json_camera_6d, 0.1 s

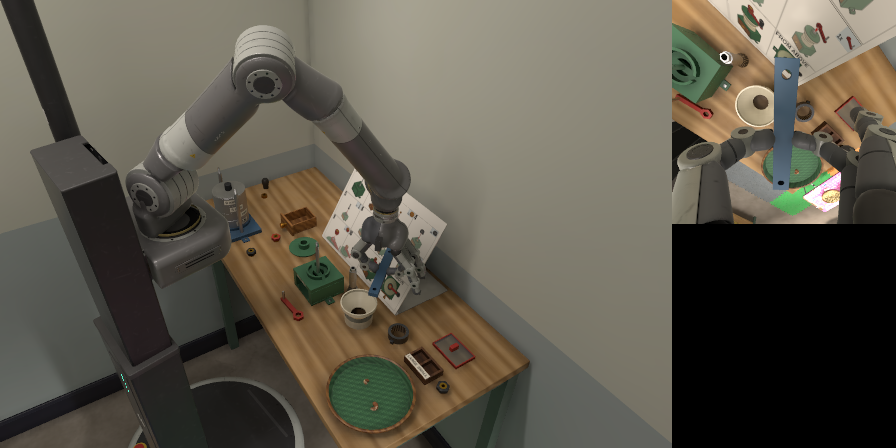R 120 123 1287, 2 80 60, 94 19 -28, 19, tips 0 -23 157, 30 95 176, 0 19 160, -30 95 176. Camera 1863, -1 -80 -60
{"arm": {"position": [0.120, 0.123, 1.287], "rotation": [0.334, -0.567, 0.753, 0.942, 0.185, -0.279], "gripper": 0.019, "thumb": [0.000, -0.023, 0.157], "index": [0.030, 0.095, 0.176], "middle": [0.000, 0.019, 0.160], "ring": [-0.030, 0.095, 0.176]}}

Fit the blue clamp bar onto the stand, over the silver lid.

{"arm": {"position": [0.082, 0.096, 1.316], "rotation": [0.267, -0.585, 0.766, 0.964, 0.149, -0.222], "gripper": 0.004, "thumb": [0.000, -0.017, 0.155], "index": [0.030, 0.095, 0.176], "middle": [0.000, 0.008, 0.154], "ring": [-0.030, 0.094, 0.176]}}
